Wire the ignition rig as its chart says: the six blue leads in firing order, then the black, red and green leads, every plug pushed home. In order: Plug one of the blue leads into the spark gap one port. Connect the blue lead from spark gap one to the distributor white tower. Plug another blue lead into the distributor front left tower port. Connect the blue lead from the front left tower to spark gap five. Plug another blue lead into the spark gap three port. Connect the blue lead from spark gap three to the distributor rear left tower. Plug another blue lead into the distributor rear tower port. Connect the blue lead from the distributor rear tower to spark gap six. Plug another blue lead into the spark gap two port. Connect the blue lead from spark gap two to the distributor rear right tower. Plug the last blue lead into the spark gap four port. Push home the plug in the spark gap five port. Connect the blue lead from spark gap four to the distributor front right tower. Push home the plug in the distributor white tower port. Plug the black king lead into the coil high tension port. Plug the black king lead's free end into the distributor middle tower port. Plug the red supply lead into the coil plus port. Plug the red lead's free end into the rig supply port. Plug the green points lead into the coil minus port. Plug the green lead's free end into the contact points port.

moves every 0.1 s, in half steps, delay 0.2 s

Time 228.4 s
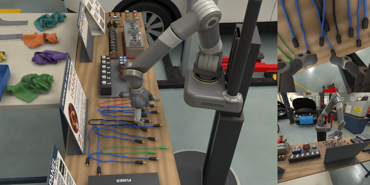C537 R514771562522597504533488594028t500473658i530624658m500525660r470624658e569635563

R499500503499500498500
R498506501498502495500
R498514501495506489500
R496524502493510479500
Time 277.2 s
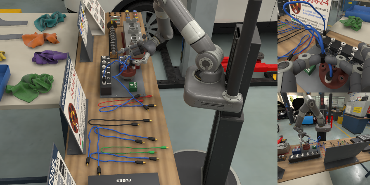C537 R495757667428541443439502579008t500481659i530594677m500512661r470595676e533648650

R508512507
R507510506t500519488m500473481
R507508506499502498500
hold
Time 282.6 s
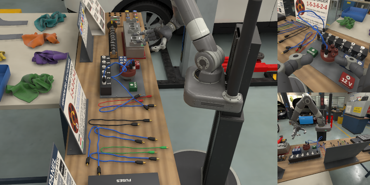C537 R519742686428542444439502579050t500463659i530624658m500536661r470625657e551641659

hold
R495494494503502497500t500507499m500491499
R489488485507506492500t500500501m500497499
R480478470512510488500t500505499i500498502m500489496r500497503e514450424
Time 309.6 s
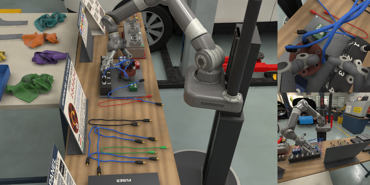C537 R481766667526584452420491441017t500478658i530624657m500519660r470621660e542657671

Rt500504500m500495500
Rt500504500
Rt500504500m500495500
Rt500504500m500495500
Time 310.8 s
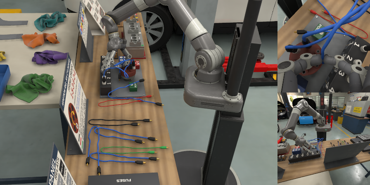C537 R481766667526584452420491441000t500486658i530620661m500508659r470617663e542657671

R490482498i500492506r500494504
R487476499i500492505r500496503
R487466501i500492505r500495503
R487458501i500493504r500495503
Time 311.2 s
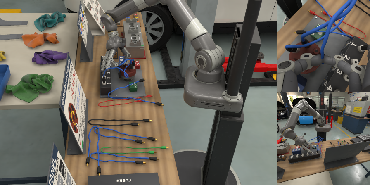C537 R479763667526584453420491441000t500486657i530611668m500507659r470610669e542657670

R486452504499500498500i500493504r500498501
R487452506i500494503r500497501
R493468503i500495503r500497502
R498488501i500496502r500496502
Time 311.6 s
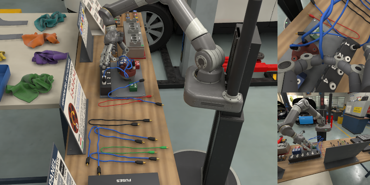C537 R476754668527584452420492440000t500486657i530602673m500507659r470606671e542655668

Ri500496502r500495502
Ri500498501r500498501
Ri500498500r500497501
Rr500496502
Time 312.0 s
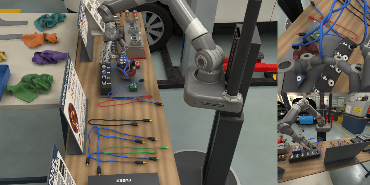C537 R476751668527584452420492441000t500486657i530597676m500507659r470600674e542654668

R500496500i500498500r500496501
R496488502r500496501
R491476504501502502500
R484468509503504501500r500499501
R477466517503510503500
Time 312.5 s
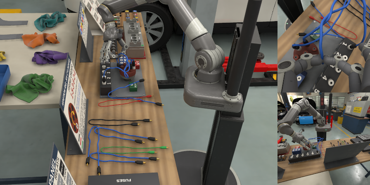C537 R476750668527584452420492441000t500486657i530595676m500507659r470596676e542654667

R470476527507518506500
R466484533509526509500e514494507
R465490535512530512500e518490505
R464494538514532511500
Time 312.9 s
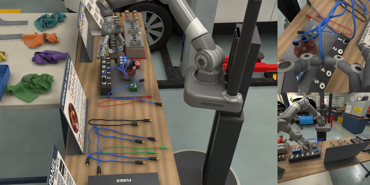C537 R470744672521586453416492447000t500486657i530595676m500507659r470595676e542653667

R462494537514532511500
R462494537515532509500
R464494536515532509500
R466498531515528509500
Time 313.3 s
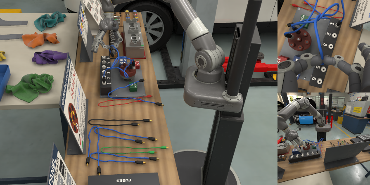C537 R462742680503591459406489467000t500486657i530595676m500507659r470595677e545651667

R470504527514524507500
R480512518509518505500
R489520509505510502500
R496522506503504501500
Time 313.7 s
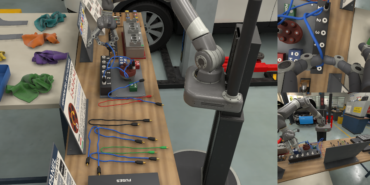C537 R454742687491595469402486486000t500486657i530595676m500507659r470595677e545650665

R499518503
R500510500
hold
hold
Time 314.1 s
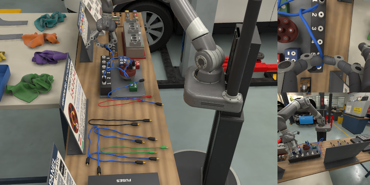C537 R453747689489595472401486491000t500486657i530595676m500507659r470595677e544650665

R511498504500504500500
R526496510501512497500
R546494519499520494500
R559492524496528491500
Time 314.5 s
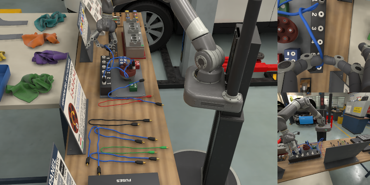C537 R453747689488595472401486492000t500486657i530595676m500507659r470595677e545650665

R570490530495532489500
R578490533495536489500
R578490528494536492500
R575492526494536492500
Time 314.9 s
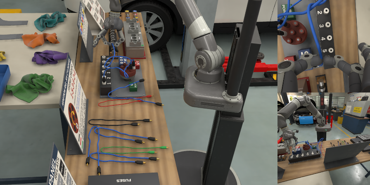C537 R466745694489596473401492512000t500486657i530595676m500507659r470595677e552644664

R569500522496536495500
R563508513497536503500
R556514503500536509500
R553518496502536510500
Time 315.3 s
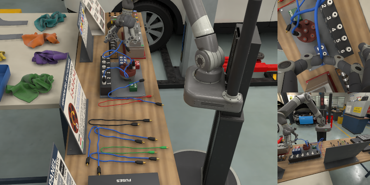C537 R482744700485595473408497539000t500487657i530595676m500507659r470595677e561637661

R550520495505536511500
R550520495505536511500
R550520495507534510500
R550520493508534512500
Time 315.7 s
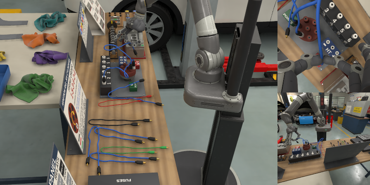C537 R493748700471594480423490563000t500487657i530595676m500507659r470595677e571630654

R547520492508534512500
R545522493509532509500
R539528494507526506500
R532532492506520504500
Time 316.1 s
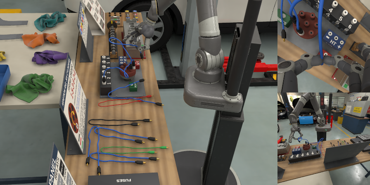C537 R504753699459591494444480580000t500487657i530595676m500507659r470595677e579625645

R523536492503512503500
R516540491
R510540493500502500500t500514492
R508536494
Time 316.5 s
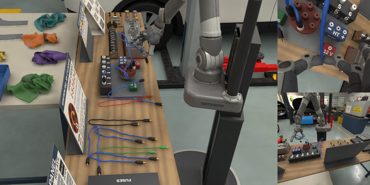C537 R511759698456590505458474587000t500487657i530595676m500507659r470595677e582623643

R506524495
R503514497
R501506497
R500502500
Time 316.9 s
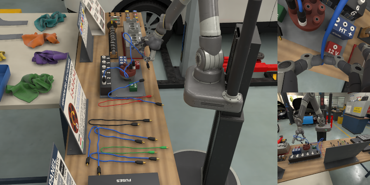C537 R513767697456590505459474587000t500487657i530595676m500507659r470595677e582625649

hold
R500500500
hold
R501502497
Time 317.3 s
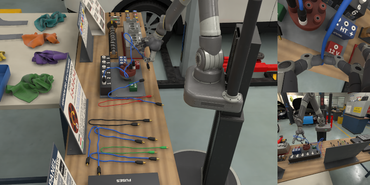C537 R513768697456590505459474587000t500487657i530595676m500507659r470595677e582626650

R504506494
R508510488
R511516480
R512520477e517504514
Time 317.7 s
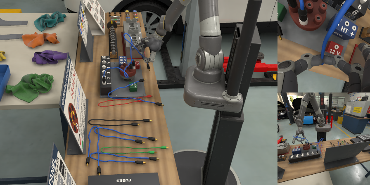C537 R513768696456590505459474587000t500487657i530595676m500507659r470595677e582626650

R509520481
R502520490
R494522501
R488524508
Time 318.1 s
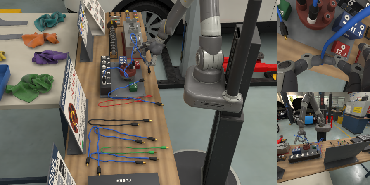C537 R516772692456590505459474587000t500487657i530595676m500507659r470595677e585627652

R487522510
R486522508
R486522508
R486520508
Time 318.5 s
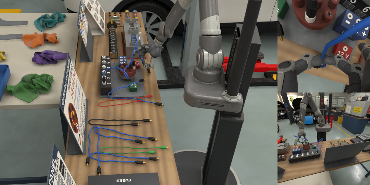C537 R513777693456590505458474587000t500487657i530595676m500508659r470595677e584630659

R488514508
R491508504
hold
hold
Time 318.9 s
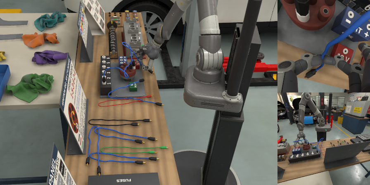C537 R511781695456590505459475587000t500487657i530595676m500507659r470595677e583634665

hold
Rt500513492i500501500m500478485r500501499
Rt500505496i500510495m500489492r500510495
Rt500494500i500520489m500506499r500519489
Rt500487502i500523486m500516501r500522487
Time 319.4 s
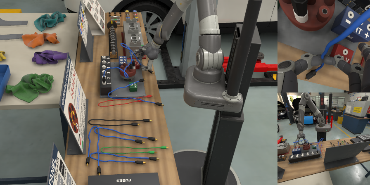C537 R510782695456590505459474587000t500487657i530595676m500507659r470595676e583634665

Rt500486502i500519487m500518501r500518488
Rt500488501i500513490m500514501r500514489
Rt500495500m500506500
Rt500499500m500501500
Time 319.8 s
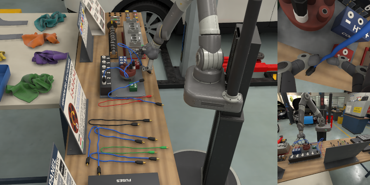C537 R510782695456590505459474587019t500478658i530617663m500519660r470617664e583634665

hold
Rr500503497
hold
Rr500503497
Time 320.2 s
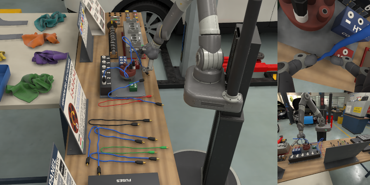C537 R510782695456590505459474587029t500473658i530624657m500525660r470622659e583634665

R502498499r500504496
R504490500
R511480500
R516464497
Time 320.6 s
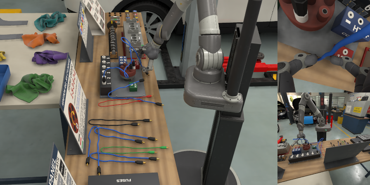C537 R510782695456590505459474587029t500473658i530625657m500525660r470622660e583634665

R520450495
R524440496
R525442497
R519454498
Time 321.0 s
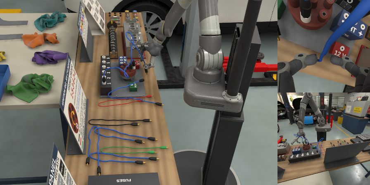C537 R513774694456589506459474587029t500473658i530625657m500525660r470622660e583628655

R513472499
R504488500
hold
hold
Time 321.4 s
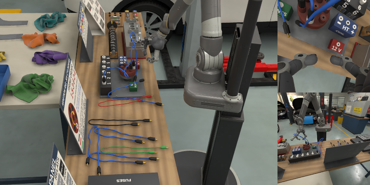C537 R518764694456589506459474587029t500473658i530625657m500525660r470622660e585623643

hold
hold
R499504492495498502500
R495506485488496508500
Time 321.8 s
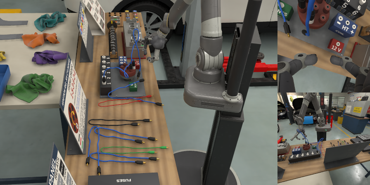C537 R518763694456590505459474587029t500473658i530625657m500525660r470622660e585623643

R491508480480496513500
R490510474474496516500
R489514470471496518500
R488514468471496518500
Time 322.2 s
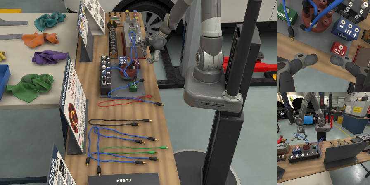C537 R517765691451587497458480588029t500473658i530625657m500525660r470622660e586624647

R486514469471496519500
R484514470473498519500
R482512475482500513500
R478512479488500508500
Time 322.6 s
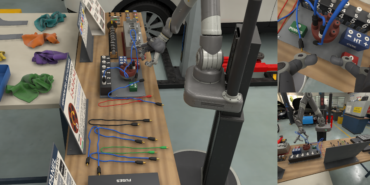C537 R514767683441577477457494590029t500473658i530625657m500525660r470622660e588630659

R475510483
R475508487
R480504489
R488502492
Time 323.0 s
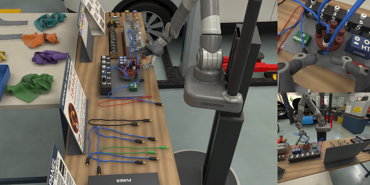C537 R509770678436571469457500590029t500473658i530625657m500525660r470622660e588635667

hold
hold
hold
R493498503
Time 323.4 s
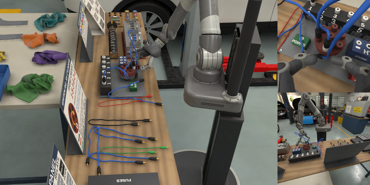C537 R506771677436571469457500590029t500473658i530625657m500525660r470622660e587635668

R486496504
R485494505
R486494504
hold
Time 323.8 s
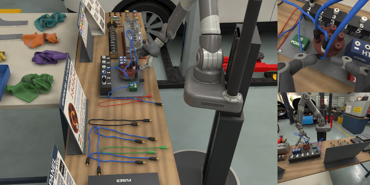C537 R504770678436571470457500590029t500473658i530625657m500525660r470622660e586635668

hold
R500500500
hold
hold
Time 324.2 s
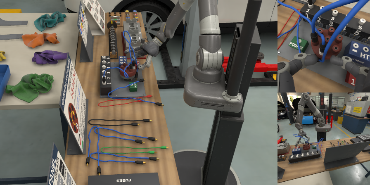C537 R503769678436571470457500590029t500473658i530625657m500525660r470622660e586635667

Rt500505500m500495500r500503497
hold
hold
Rt500503500m500495500
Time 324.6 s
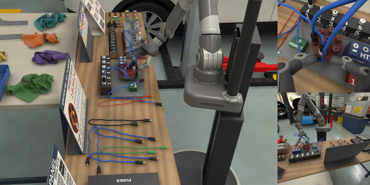C537 R503769678436571470457500590028t500474658i530625657m500524660r470622660e586635667

Rt500503500m500495500
Rt500503500
Rt500504500m500495501
Rt500504500m500495501
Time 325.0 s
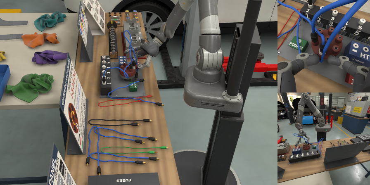C537 R503769678436571470457500590017t500478658i530625657m500518660r470621660e586635667

Rt500504499m500495500
Rt500504499m500494499
Rt500504500m500494500
Rt500504500m500495500
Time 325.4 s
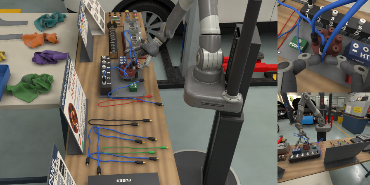C537 R503769678436571470457500590007t500482658i530625657m500513661r470621660e586635667

Rt500505500m500494500
Rt500503499m500497499
Rt500505496i500498501m500491494r500502498
Rt500512492i500495504m500481487r500499501
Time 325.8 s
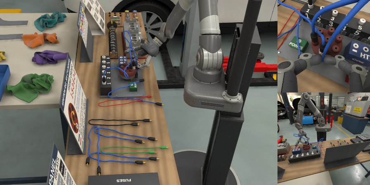C537 R503769678436571470457500590002t500484659i530625657m500510662r470621660e586635667

Rt500517489i500493506m500474481r500495504
Ri500492506m500474482r500493505
R503500501i500492506r500492506
R507500501i500492506r500492506
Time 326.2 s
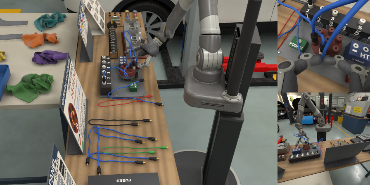C537 R503769678436571470457500590000t500486658i530621660m500508660r470619662e586635667

R514498502i500492505r500492505
R522494505i500492505
R531488506i500492505r500497502
R538478503i500492505r500495503
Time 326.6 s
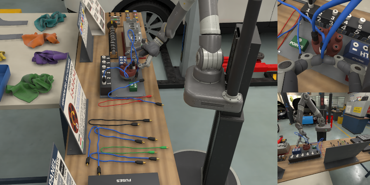C537 R504769678436571470457500590000t500487658i530611667m500507660r470610669e586635667

R539474498i500492505r500494503
R521482497i500493504r500497501
Rr500498501
Rr500496502
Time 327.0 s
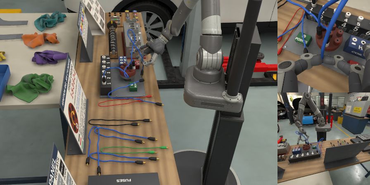C537 R512765679436571470457499590000t500487658i530601673m500507660r470603673e590631662

R500500500
Ri500499500r500497501
R502498499499502498500r500498501
R504490494501506497500i500499500r500498501
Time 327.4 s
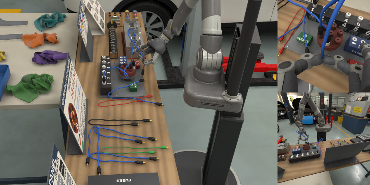C537 R513764679436571470457500590000t500487658i530598676m500507660r470599675e590631661

R511480484504510494500i500498501r500497501
R519466474504518489500r500498500
R521458464505524487500r500499500
R521462453507526486500i500499500
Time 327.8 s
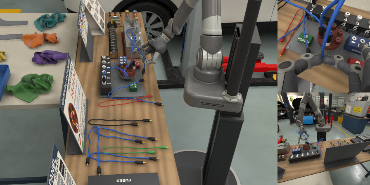C537 R514762678437573473461500592000t500487658i530596676m500507660r470596676e590628655

R515474456504520489500
R506488475501510493500
R503498497
hold
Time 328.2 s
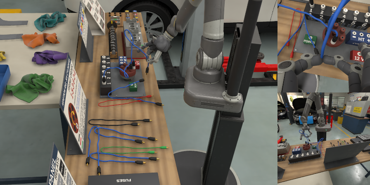C537 R518755669440579487478499598000t500487658i530594677m500507660r470595676e589619629

hold
R499500498
hold
hold
